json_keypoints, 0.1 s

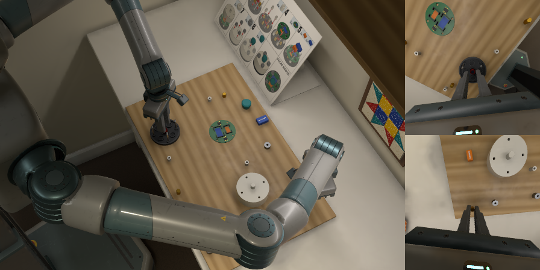R 665 -473 62, 0 1 -100, 42 91 0, 12. L 472 -12 59, 0 0 -100, -87 -50 0, 23. Base. Camera 34 -846 1534, 30 42 -86, 79 -61 -2
{"right": {"points": [665.3, -473.8, 181.6, 658.3, -487.5, 61.5, 671.7, -458.6, 61.7]}, "left": {"points": [471.5, -12.0, 178.6, 453.0, -22.7, 58.6, 490.4, -1.2, 58.7]}, "base": [0.0, 0.0, 0.000]}

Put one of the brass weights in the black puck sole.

{"right": {"points": [654.1, -446.1, 215.2, 646.7, -459.5, 95.3, 660.1, -433.0, 95.2]}, "left": {"points": [472.0, -11.9, 206.9, 453.2, -22.5, 86.9, 490.6, -0.9, 86.9]}}
